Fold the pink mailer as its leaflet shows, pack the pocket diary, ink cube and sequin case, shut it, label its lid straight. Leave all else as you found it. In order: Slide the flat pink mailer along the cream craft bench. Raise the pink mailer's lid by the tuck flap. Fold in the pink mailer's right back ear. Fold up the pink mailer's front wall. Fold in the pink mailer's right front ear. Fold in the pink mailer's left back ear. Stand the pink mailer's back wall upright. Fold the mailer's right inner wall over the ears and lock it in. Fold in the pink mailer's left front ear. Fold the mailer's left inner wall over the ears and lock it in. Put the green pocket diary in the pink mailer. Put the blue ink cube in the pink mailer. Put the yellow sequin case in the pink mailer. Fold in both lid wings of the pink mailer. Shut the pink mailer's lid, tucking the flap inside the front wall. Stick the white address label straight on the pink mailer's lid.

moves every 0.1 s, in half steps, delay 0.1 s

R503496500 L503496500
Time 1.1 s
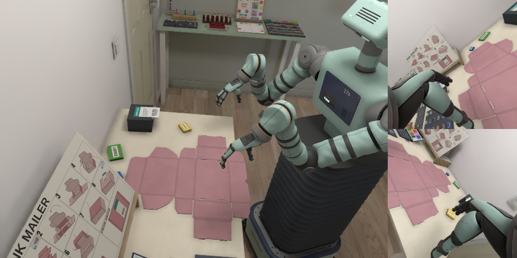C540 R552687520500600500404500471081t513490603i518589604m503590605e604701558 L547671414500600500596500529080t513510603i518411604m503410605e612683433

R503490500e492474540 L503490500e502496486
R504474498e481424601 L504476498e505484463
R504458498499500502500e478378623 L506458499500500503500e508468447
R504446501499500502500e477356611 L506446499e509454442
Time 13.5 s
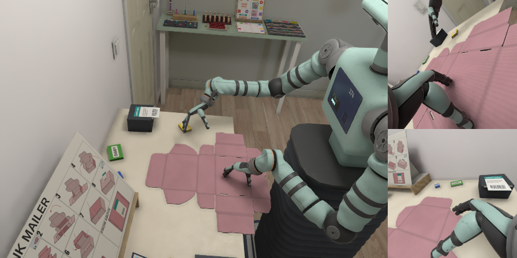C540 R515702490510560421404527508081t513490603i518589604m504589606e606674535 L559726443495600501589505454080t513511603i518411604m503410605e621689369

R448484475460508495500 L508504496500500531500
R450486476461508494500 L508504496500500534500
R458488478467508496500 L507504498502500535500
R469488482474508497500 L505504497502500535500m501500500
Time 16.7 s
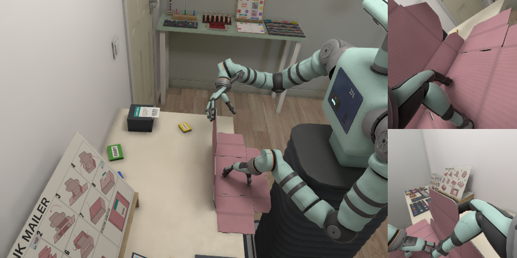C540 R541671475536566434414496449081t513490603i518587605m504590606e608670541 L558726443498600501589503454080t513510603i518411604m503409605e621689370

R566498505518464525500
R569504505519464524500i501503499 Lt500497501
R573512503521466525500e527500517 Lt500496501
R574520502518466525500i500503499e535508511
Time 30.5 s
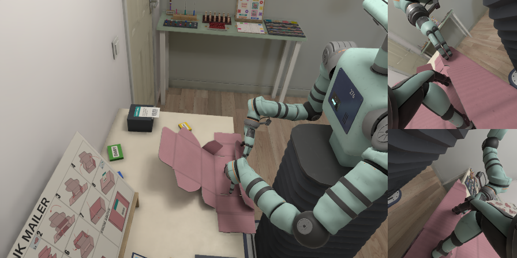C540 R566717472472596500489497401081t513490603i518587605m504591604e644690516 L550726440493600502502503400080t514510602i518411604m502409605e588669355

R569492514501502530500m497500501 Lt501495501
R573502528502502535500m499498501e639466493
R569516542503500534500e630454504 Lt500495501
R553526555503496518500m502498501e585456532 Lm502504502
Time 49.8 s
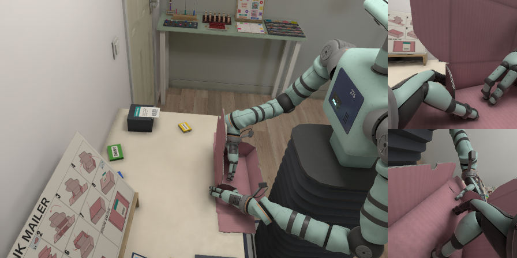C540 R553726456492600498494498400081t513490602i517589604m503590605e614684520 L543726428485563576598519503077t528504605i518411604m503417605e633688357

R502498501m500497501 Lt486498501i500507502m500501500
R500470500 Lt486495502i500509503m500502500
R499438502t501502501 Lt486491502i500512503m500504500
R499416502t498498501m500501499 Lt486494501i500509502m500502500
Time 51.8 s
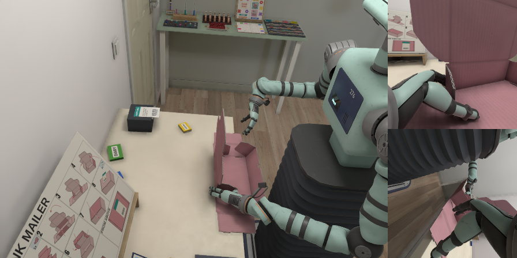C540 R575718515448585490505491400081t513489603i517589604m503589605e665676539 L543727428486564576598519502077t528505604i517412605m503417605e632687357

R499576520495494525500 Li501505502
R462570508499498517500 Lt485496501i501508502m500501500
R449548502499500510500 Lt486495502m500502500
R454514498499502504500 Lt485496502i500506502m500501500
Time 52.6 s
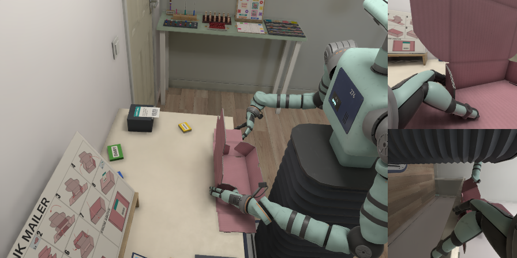C540 R569730519431571482507483402081t513489603i517589604m504590605e661682531 L544727428486564576598519503077t528504605i517411604m503417605e633688357

R501448477459530474500e521496497 Lm500499500
R503462474455532473500 Lt484500501
R506470468452532473500m498501500
R508476462452532473500 Lt484501501
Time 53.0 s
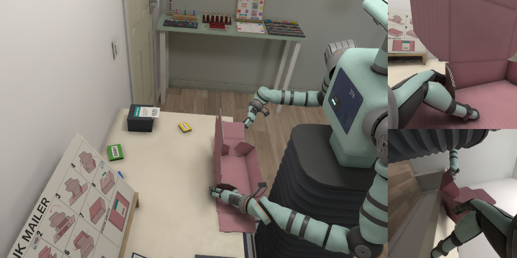C540 R569719514440576475482457411081t513489603i517589604m504589605e666681530 L543727428486564576598519503078t528505604i517411604m503416605e633688357

R509478461453532472500 Lt484498501i501507502m500501500
R511480459453532472500 Lt485494502i501511503m500503500
R509480458453532472500 Lt485490502i501512503m500504500
R510478456455532473500i501501500m501500500 Lt485492502i501509503m500502500
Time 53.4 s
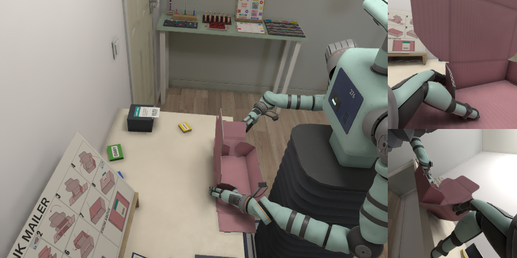C540 R572714506449577461451437440081t513490603i517588604m502590605e672681524 L543727428486564576598519503077t529505604i517412604m503417605e633688357

R510476454454532474500 Lt484495502i501507502m499500500
R511474452452534473500i501502499 Lt484497501i501505501m500498500
R511474449453532472500e540482471 Lt484498501i501503501
R512472448455532473500i501503499e538480480 Lt484499501i501503501m500498500
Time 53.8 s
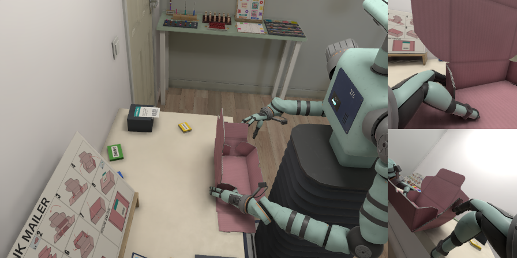C540 R575709495453571447427435479081t513490603i517587605m503590605e680680514 L543727428486563576598519503077t529505604i517413605m504418605e633688357

R511478449460528482500e532486464 Lt483500501i501502501
R506488453467520499500i501505498e520496449
R499498455479512516500e503504434 Lt483501500
R492508457491504529500e486510423 Lt484499501i500505502
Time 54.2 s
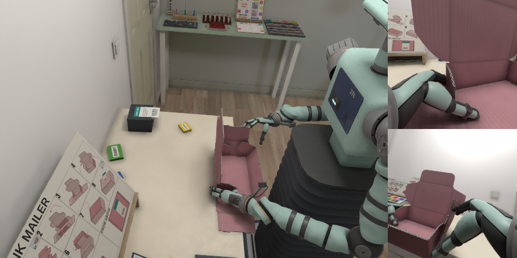C540 R577705484449559437418444514081t513490603i518589604m503590605e687677507 L544727428486564576598519502078t529504604i518411604m504416605e632688357

R483506465498500527500i501503499e474516450 Lt484497501i500507502m500501500
R471500478507494511500 Li500506502
R463500488511490496500 Lt484498501
R462498492512488492500 Lt483499501i500503501
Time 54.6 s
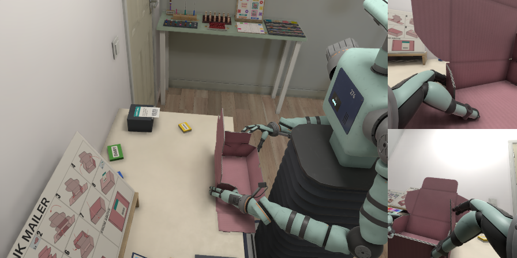C540 R573706476440549436428432515081t513489603i518590604m503590605e683680498 L543727428486563576598519502077t529505604i518413605m504416605e632688357

R464498490512488492500 Lt483500501m500499500
R465500489513486490500 Li501502501
R472504484522480487500i500499500 Lt483502500
R481510479533470483500t499502501e436498595 Lt483499501i501505502m500501500
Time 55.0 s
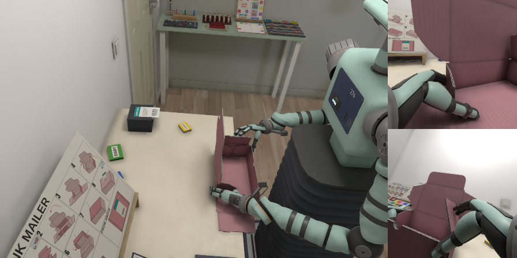C540 R566706474450558436423436502081t513488603i518592603m503590605e674683514 L544727428486564576598519502077t529504605i517411604m504416605e632688357

R487514478541470479500i500499501e448512522 Lt484497501i500507502
R487520478548478470500t498503501e457524467 Lt484496501i500508502m500502500
R489520483548488467500t498503501i500499501e459526450 Li501506502
R489516488542496472500e459522453 Lt484498501i501503501
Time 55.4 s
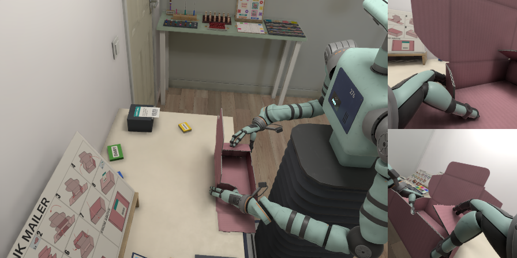C540 R564710470473581448417453470081t513488603i518591604m503590605e663685522 L544727428487564576598518502076t529504604i517414605m504417605e632687357

R492512494528498479500t499503501e470516467 Lt483499501i501501501m500499500
R496506499513500490500m500499500 Lt483500501
Rt500506502m500498500 Lt483501500
Lt483502500i501503501
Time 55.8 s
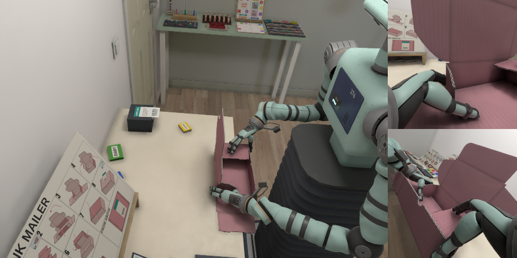C540 R563712469486593466412473461081t512487602i518589604m504591605e657688515 L544727428486564576598518502077t529504605i517412605m504417605e632687357

Rt500506502m500497501 Lt483503500
R504502498508502494500t500507502
R521500497522506487500e503502487 Li500502501
R523500501527494489500t500506502e490498518 Lm500499500
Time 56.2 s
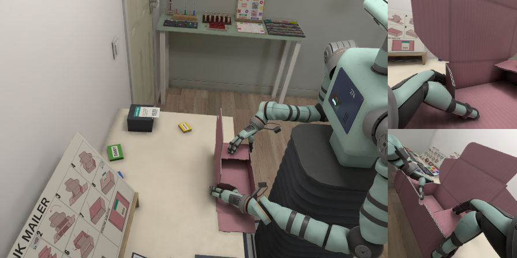C540 R564712469488595471411477460081t512491604i518589604m504591605e657688514 L544727428487564576598518502077t529504604i518412605m504416605e632687357

R510502513524470499500m500496501e464492561
R496506520518450507500t500498500e447484589 Lt483501500i500505501
R488508524514442509500t500496499m499496501 Lt484497501i500507502m500502500
R481508523509440511500 Lt484494502i500509502m500503500
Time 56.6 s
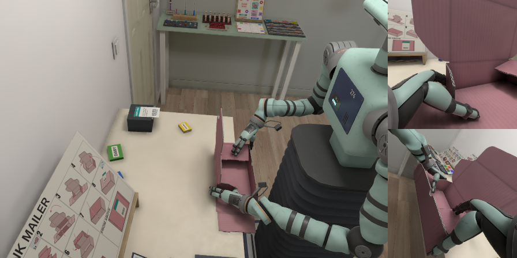C540 R566713472492599485425484436081t513493604i518589604m504590605e651687525 L543727428486564576598518502078t529505604i517412605m504416605e632688357

R472510521507438511500t498497499 Lt484495502i501506502m500502500
R465512520504438511500t499499499m499497500e418464554 Lt484497501i501503501
R459512521501438511500t500499500m499498500e419470534 Lt483498501i501502501m499499500
R456512515503444513500 Lt483500501
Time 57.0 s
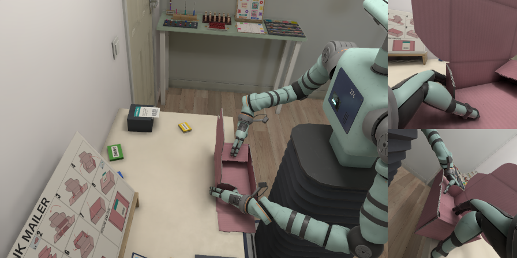C540 R560716476489598486463483409081t513490603i518589604m504588605e635679541 L544727428486564576598519503077t529504604i517412605m504417605e633688357

R455512510507456516500m499499500 Lt483501501
R459512505512468520500m499499500 Lm500499500
R462512502513478522500
R472510500511486517500m499499500 Lt483500500
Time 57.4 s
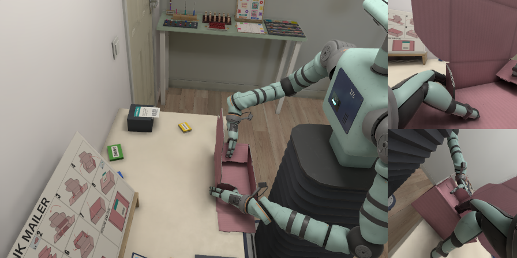C540 R551719478481597487495486401081t513489603i518590604m504589605e621676542 L544727428486564576598519502077t529505604i517412605m504417605e633688357

R487504500m499500501
Ri499498501 Lt483501501i501502501
Lt484501501
Ri499497501 Li500502501
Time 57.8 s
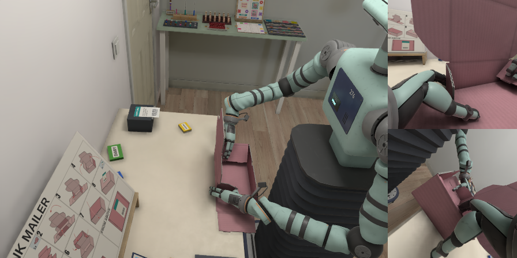C540 R548720478476596490501490401081t513489603i518591604m503589606e618676541 L543727428486564576598518502078t529505604i517412605m504416605e632688357

Lt484502500m499499500
Rt502515502i500501500m501500500
Rt503524503i500502499m501490500 Lt484502500
Rt504535502i500501499m500481500
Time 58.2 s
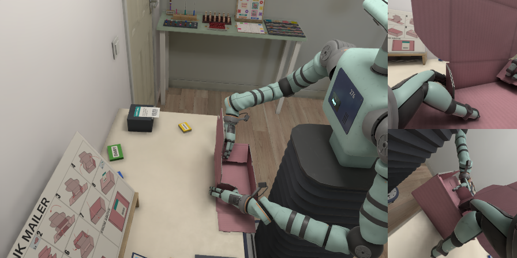C540 R548720478476596490501490401081t514496605i518590604m503589606e618676541 L543727428486564576598518502078t529505604i517412605m504416605e632688357

Rt503530499i500495501m500481500
Ri500486503m500481499
Ri500485503m500481498
Ri500487502m500482497 Lt483502500
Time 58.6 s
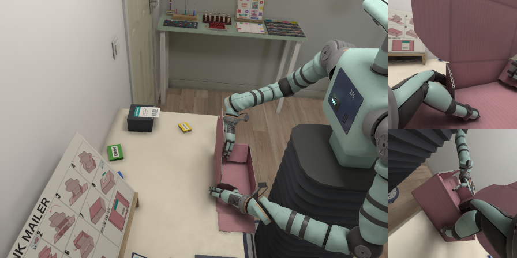C540 R548720478476596490500490401037t517528605i518582605m503574606e618676541 L543727428486564576598518502078t529505604i517413605m504416605e632688357

Ri500491500m500482496
Rt500504500i500494500m500484495
Rt499507498i500495499m500488495 Li501501500
Rt498509496m500495497
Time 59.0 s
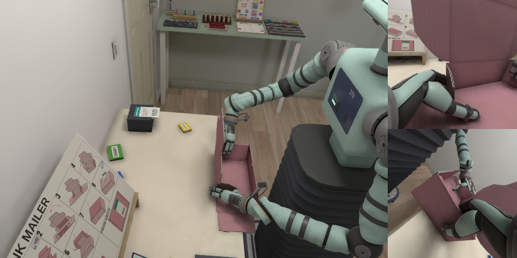C540 R548720478476597490500490401023t518530605i518570606m503561604e618676541 L543727428486564576598518502078t529505604i517413605m504416605e632688357

Rt497508496m501502499
Rt497508496m501507500 Lt484502500
Lt484500501i500502501m500502500
hold
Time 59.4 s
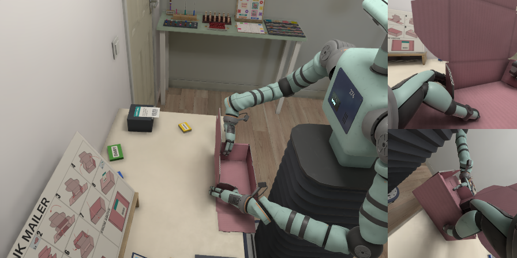C540 R548720479476597490500490401023t516533603i518569606m504568604e619676541 L543727428487564576598518502078t529505604i518413605m504416605e632688357

R503492497t496498502i500498500m500501503 L504508501
Ri499496499m499499503
Ri499495499m499499502 Li500506501
Rt498500500i499493499m500499500 Lt484495501i500509502m500502500
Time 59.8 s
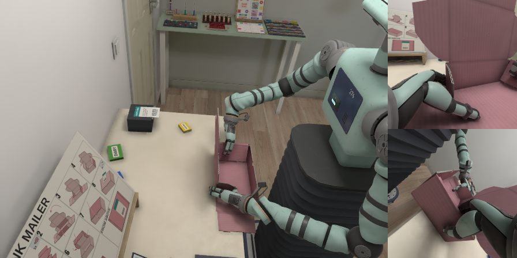C540 R548719478476596490500490401026t513529605i517568605m503568606e619676541 L543727428486564576598519502078t529505604i517412605m504417605e632688357

R500498500m500499499 Lt484494502
Rt500501499i501500500m500496499 Lt484497501i501503501
R497502500502500504500m500494499 Lt484498501
R493506502504500511500
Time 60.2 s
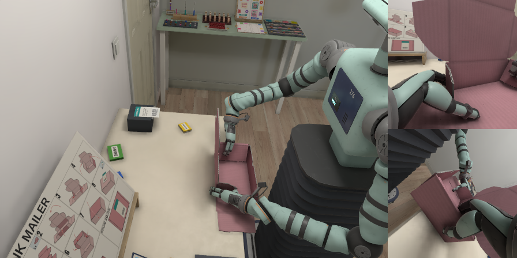C540 R548720478475596490500490400026t513529605i518568605m503566606e619676541 L543727428487564576598518502076t529505604i517415605m504417605e632688357

R490510502504502514500t500511496i500492500m500497499 Lt484499501i500502501
R490512499505502512500t502524489i499483497m500493498
R493508499504500508500t504534481i499476494m500489497 Lm499501501
R496504499502500504500m500489497
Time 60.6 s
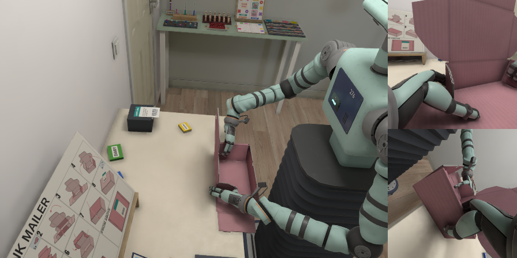C540 R546721478467594493500493400018t514533603i518564605m503563605e620677540 L543727428487564576598518502077t529505604i517411604m504418605e632688357

Rt503531482 Lt484500500m500499500
hold
R495502496501502496500
R495498496504502493500i499483495 Lt484500501i501505501m500501500
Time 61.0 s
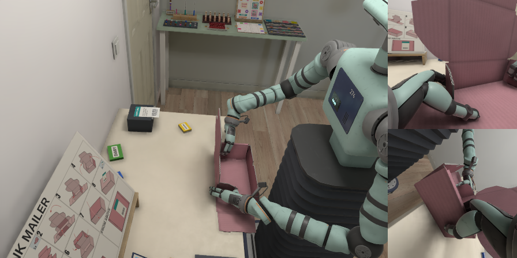C540 R546721479466594494500494400012t514535603i518560604m503560604e621677540 L544727428486564576598519502078t529505604i517412604m504417605e632688357

R497492495499500492500
R498488496495498491500t503529483i500486496m501494499
R499486494495498493500
Ri500487496m500494499
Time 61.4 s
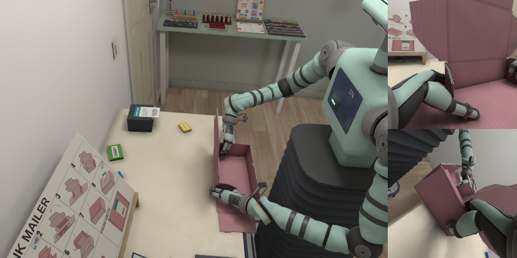C540 R545721479472596493500493400004t513539602i518555603m504556603e618676540 L543727428487564576598518502076t529504604i517415605m504417605e632688357

Ri499486495m500494498
Lm499500500
R502496494t503526485i499487496
R504502493500500513500t502520489i500491497m500497499
R505512491501500527500t501516492i500494498m500498499
R505512491503500528500t501514494i500496499m500499500
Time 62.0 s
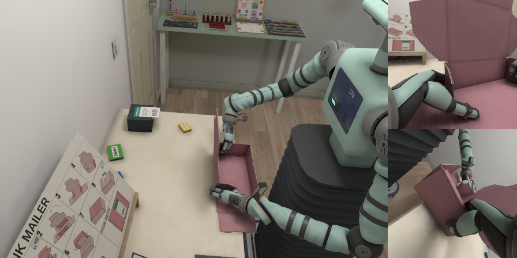C540 R546721479469595493500493400004t513539602i517555604m504556604e619676540 L543727428486564576598518502075t529504604i516415605m504417605e633688357

R505512491502500523500t501512495i500498500m500501500e539520481
R504514493500500518500t501511496i500499500
R502516494500500516500t502510496
R501516493501500508500t503511495
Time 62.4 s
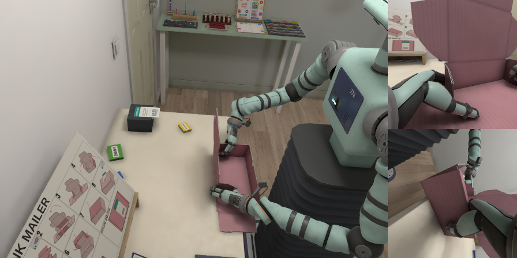C540 R546722479452587494501494400006t511538603i517555604m504557604e628680538 L544727428486564576598518502075t529504605i516414605m504417605e632687357

Rt504510496
hold
hold
R499520492t503508497i501500500m500501500
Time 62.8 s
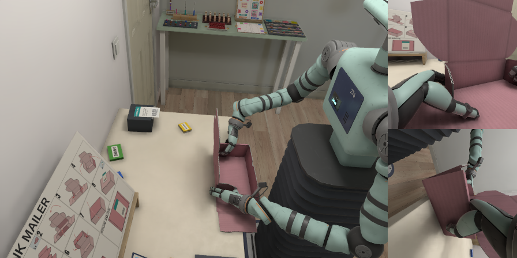C540 R546722479450586494501494400006t511538603i517555604m504557604e629680537 L544727428486564576598518502075t529504605i516414604m504417605e632687357

R499524492t503506498i500502500
Rt503504499i500503501m500502501
R499522494t503504499i500503501m500502501
Rt503503500i500503501m500502501
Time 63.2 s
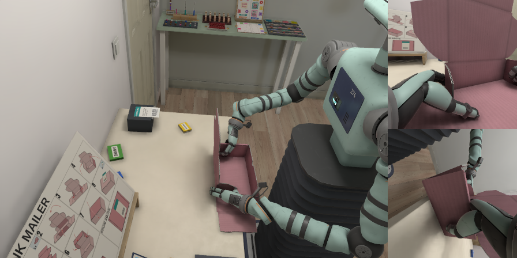C540 R546723479450586493501493400009t510536603i517558604m504558604e629680537 L544727428486564576598518502075t529503605i516414604m503417605e632687357

hold
Rt503503499m500501500
Rt503503499i500501500m500501500
hold
hold
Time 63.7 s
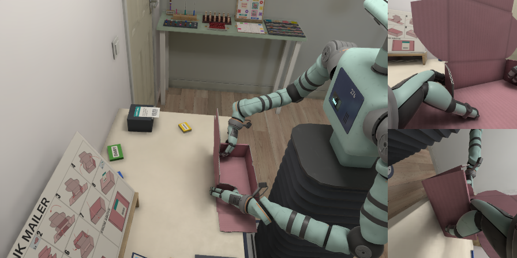C540 R546723478451587493501493400013t510534604i517560605m504560605e628680537 L544727428486564576598518502075t529503605i516414604m504417605e632687357

hold
hold
hold
Ri500501500
hold
Rt503504499
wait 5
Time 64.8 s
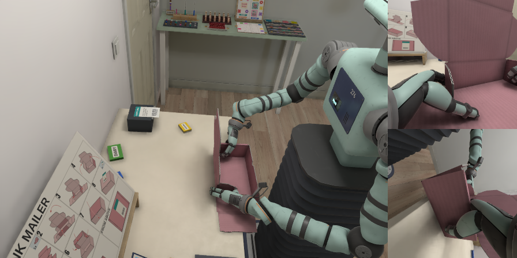C540 R546723478450587494501494400015t511534604i517561605m503560605e628680537 L544727428486564576598519502075t529503605i516414604m504417605e632687357

hold
hold
hold
hold
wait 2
